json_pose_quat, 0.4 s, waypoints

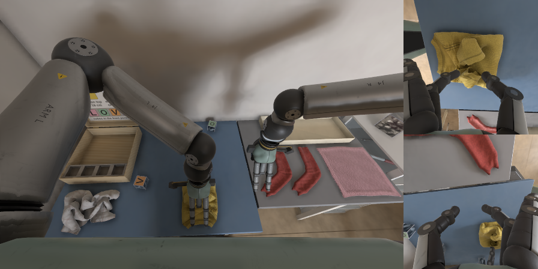R 409 -217 950, -1 0 -100, -100 0 1, 42, tips 0 -31 145, 23 99 132, 0 29 146, -23 101 131. L 307 10 905, 0 0 -100, 100 2 0, 41, tips 0 30 145, 23 -100 131, 0 -29 147, -23 -103 129. Base. Head 0 52. Camera 130 -2 1508, 61 0 -79, 0 -100 0
{"right": {"position": [0.409, -0.217, 0.950], "rotation": [0.003, 0.707, -0.707, -0.002], "gripper": 0.042, "thumb": [0.000, -0.031, 0.145], "index": [0.023, 0.099, 0.132], "middle": [0.000, 0.029, 0.146], "ring": [-0.023, 0.101, 0.131]}, "left": {"position": [0.307, 0.010, 0.905], "rotation": [0.001, -0.699, -0.715, -0.002], "gripper": 0.041, "thumb": [0.000, 0.030, 0.145], "index": [0.023, -0.100, 0.131], "middle": [0.000, -0.029, 0.147], "ring": [-0.023, -0.103, 0.129]}, "base": [0.000, 0.000, 0.000], "head": [0.000, 0.909]}

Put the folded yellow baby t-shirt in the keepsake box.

{"right": {"thumb": [0.000, -0.030, 0.144], "index": [0.023, 0.102, 0.129], "ring": [-0.023, 0.103, 0.129]}, "left": {"position": [0.310, 0.010, 0.906], "gripper": 0.066, "thumb": [0.000, 0.043, 0.145], "index": [0.023, -0.104, 0.128], "middle": [0.000, -0.041, 0.147], "ring": [-0.023, -0.103, 0.128]}, "head": [0.000, 0.910]}
